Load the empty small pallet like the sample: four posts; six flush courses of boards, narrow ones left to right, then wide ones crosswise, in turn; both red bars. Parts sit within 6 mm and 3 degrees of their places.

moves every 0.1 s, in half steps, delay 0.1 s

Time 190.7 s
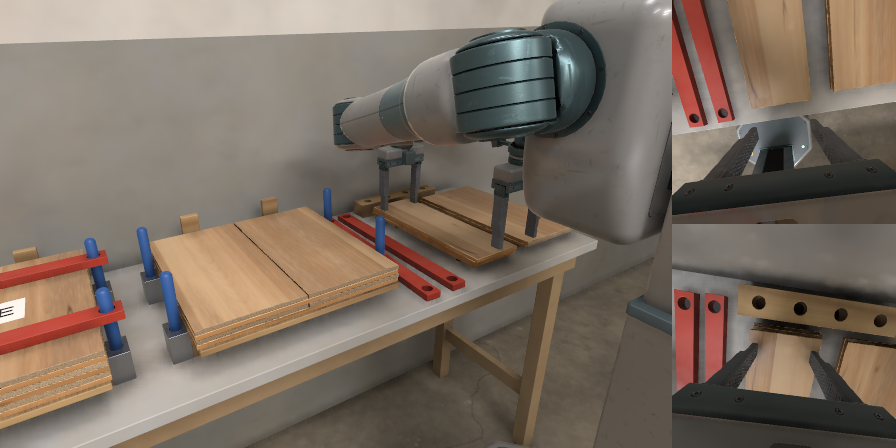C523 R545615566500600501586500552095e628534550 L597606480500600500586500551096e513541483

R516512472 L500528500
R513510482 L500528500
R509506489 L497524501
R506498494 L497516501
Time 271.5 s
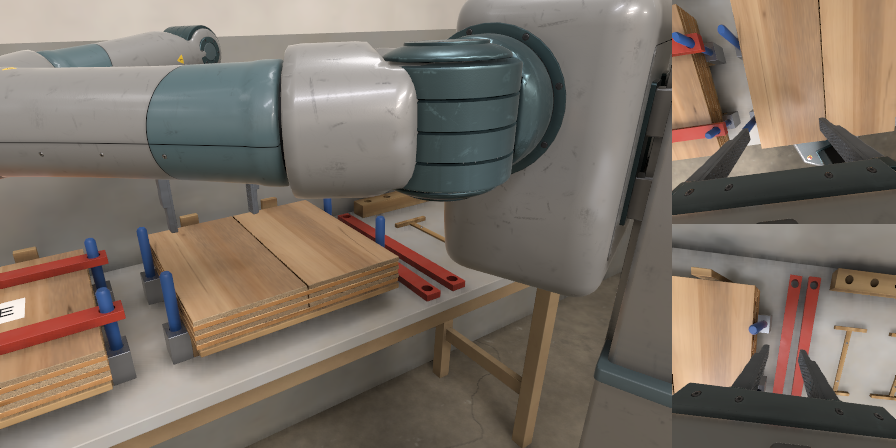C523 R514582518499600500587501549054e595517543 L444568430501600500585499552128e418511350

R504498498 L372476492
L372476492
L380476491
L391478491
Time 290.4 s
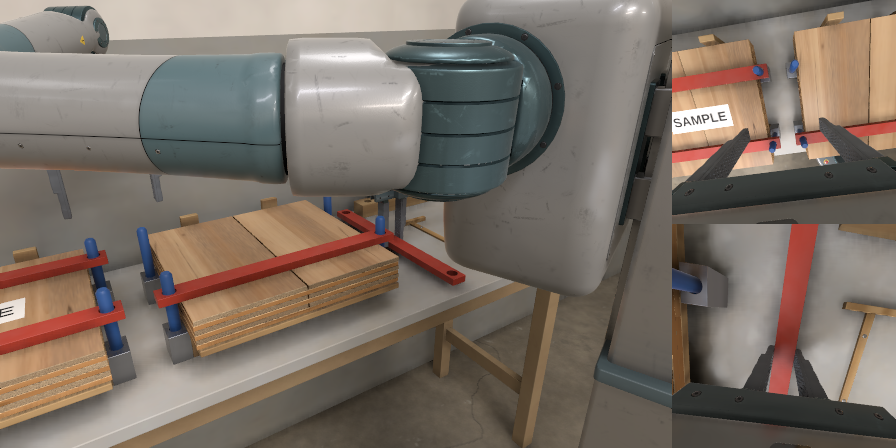C523 R534617515500600500585500552036e614529540 L409562429500600500586500552128e418507345

R499366497
R501362498
R497364498500502500500
R479386492500512500500
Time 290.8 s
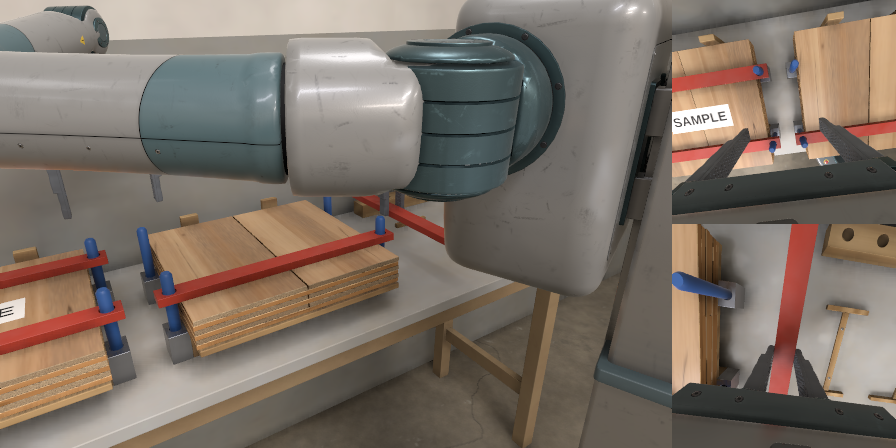C523 R534594515500600500585500552036e615520541 L409562429500600500586500552128e418507345

R455414485500524500500
R433450476500536500500
R418474474500542500500
R412492471500544500500e397502504
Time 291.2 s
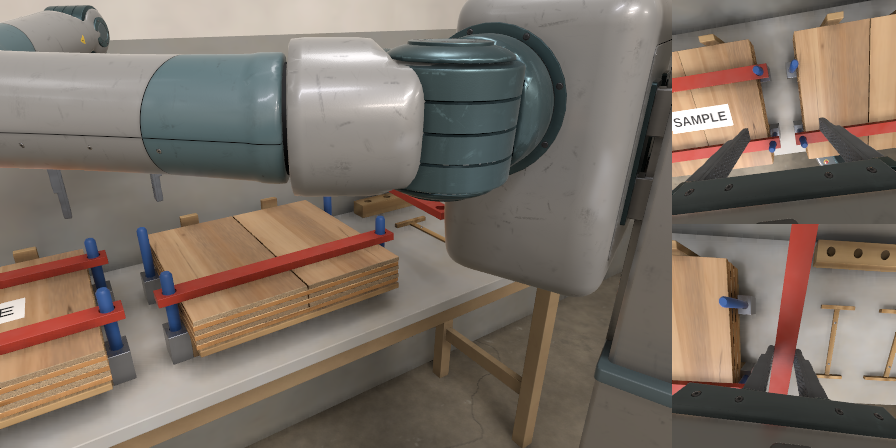C523 R526581513500600500592500538036e603517543 L409561429500600500586500552128e418507345

R412496471500546500500e398502500
R413498469500546500500e398500495
R413498469502546501500
R412500471502546501500
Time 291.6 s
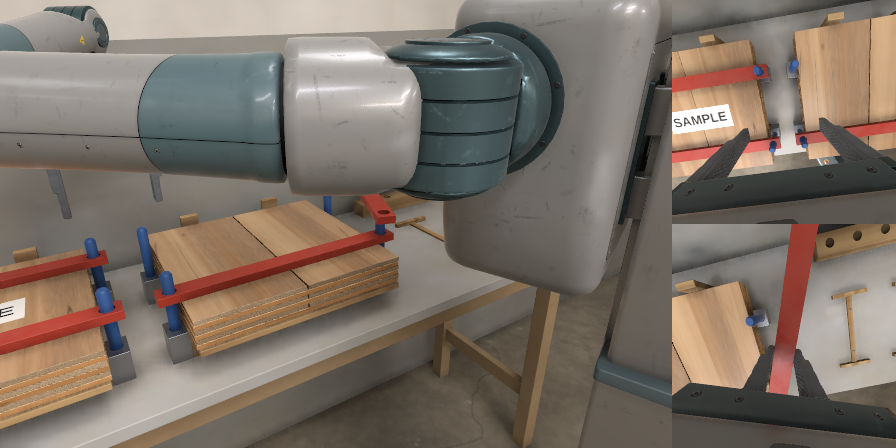C523 R510580508501600500599499511036e585517542 L409561429500600500586500552128e418507345

R412498471501546503500
R412498471499546502500
R412498471499546502500
R412498471502546501500
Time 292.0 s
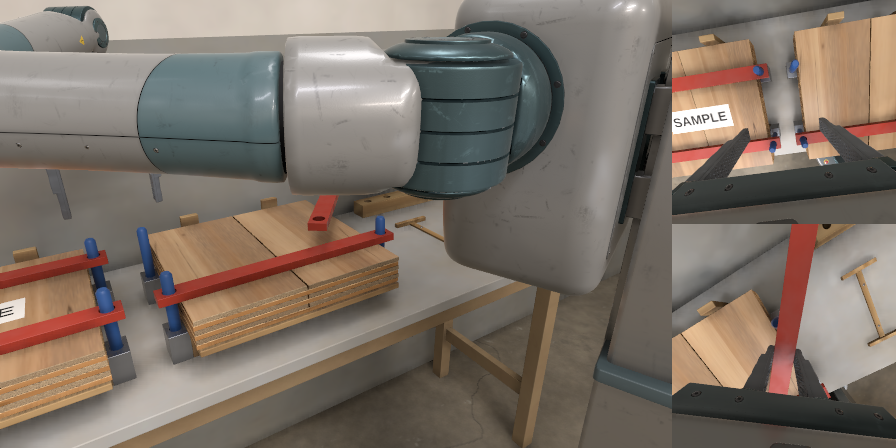C523 R495580503501600499598499482036e569518539 L409562429500600500586500552128e418507345

R412498471502546501500
R412498471502546501500
R414498472501546503500
R414498472501544503500
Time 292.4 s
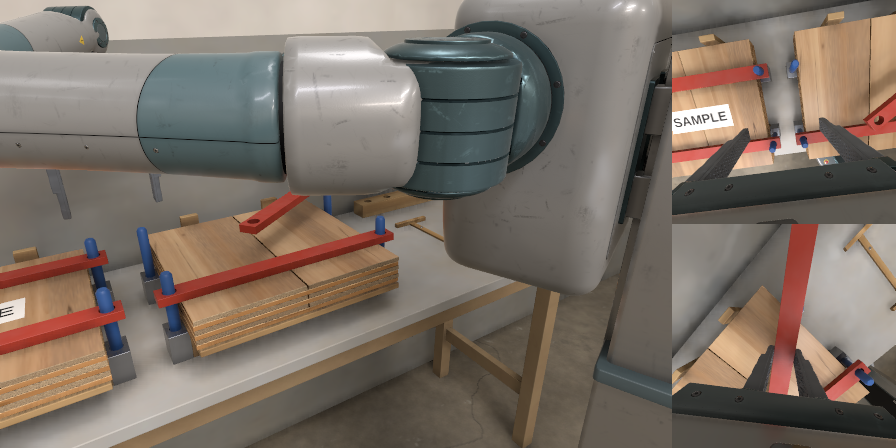C523 R479581498501600500589499455036e554518534 L409562429500600500586500552128e418507345

R414498472501544503500
R412498471500546500500
R414498472502546501500
R419498473502544501500
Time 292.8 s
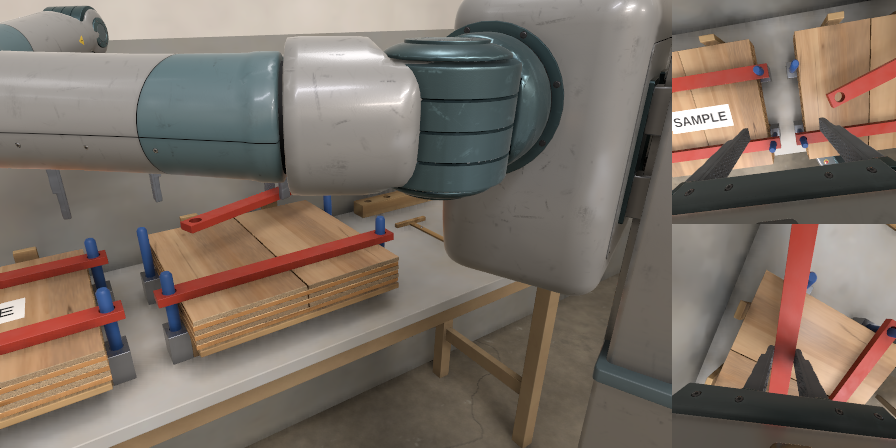C523 R463581494501600500573499432036e539519526 L409562429500600500586500552128e418507345

R427498475501540503500
R442496480501532503500
R459496487501522503500
R477496491
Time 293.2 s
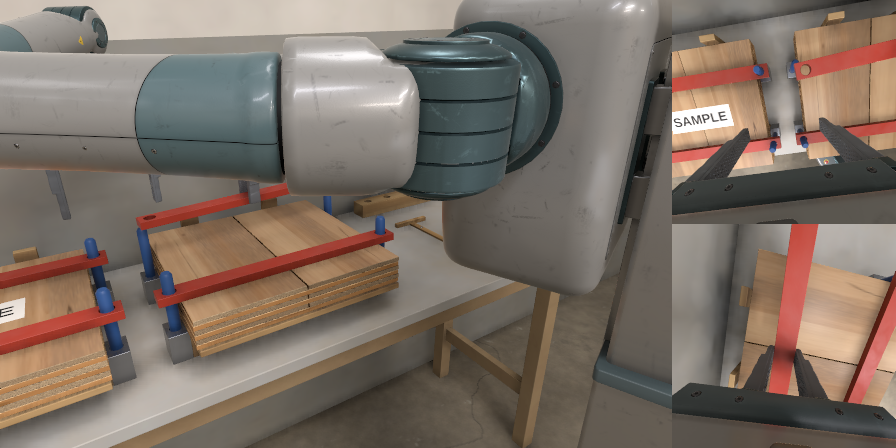C523 R451581490501600500555500416036e530519519 L409562429500600500586500552128e418507345

R492498498500506500500
R501498498500502500500
hold
hold
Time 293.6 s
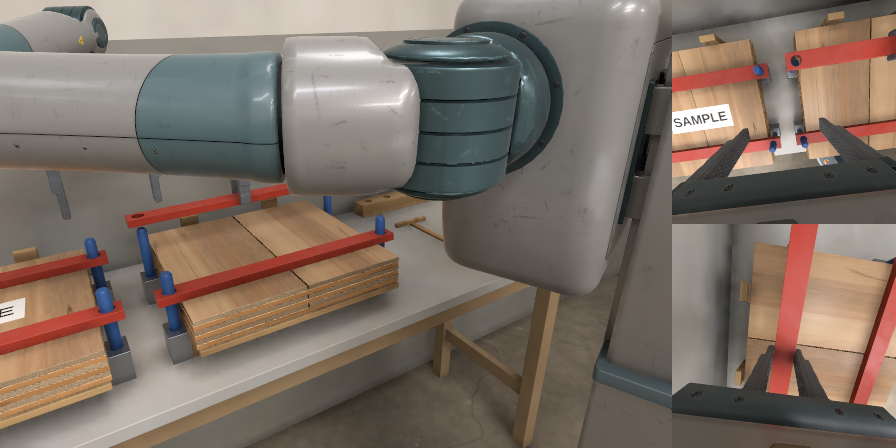C523 R448581489500600500552500414036e528519518 L409562429500600500586500552128e418507345

L503498499
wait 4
R503496502
R505496503
hold
hold
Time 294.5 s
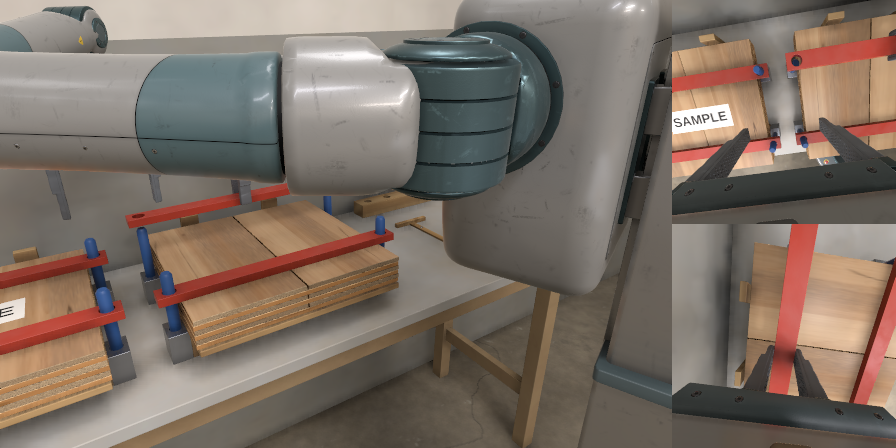C523 R449581489500600500552500414036e529518518 L409562428500600500586500552128e418507345

hold
R503504499
R504512500
R504518500
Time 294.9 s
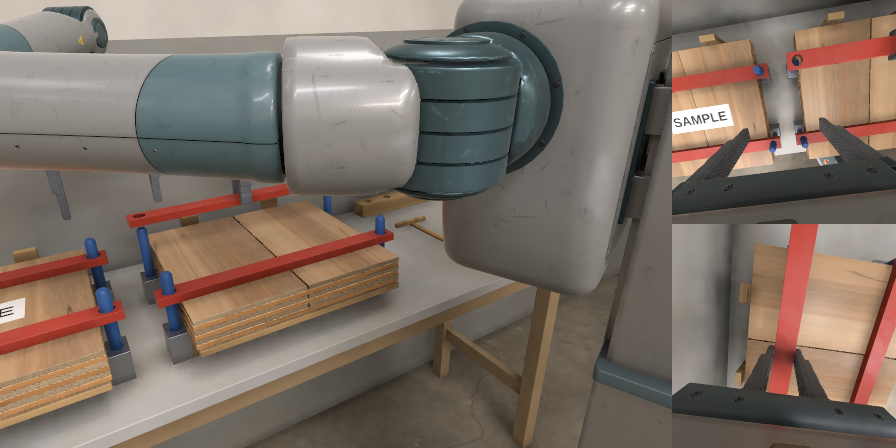C523 R449582489500600500552500414036e529519518 L409562428500600500586500552128e418507345

R504518500
R503516499
R503514499
R503508499
